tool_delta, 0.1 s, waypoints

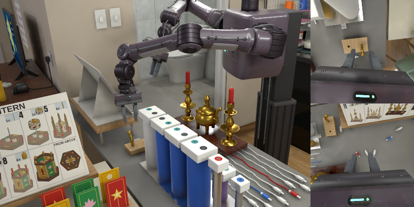R -34 460 1460, -32 93 -16, -44 1 90, 30. L -138 566 1167, 4 99 -11, -96 0 -29, 36. Base. Camera 733, -2 39 92, 100 5 0

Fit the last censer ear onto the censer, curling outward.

R520547507509507477500 L485501540501492479500 B500500500
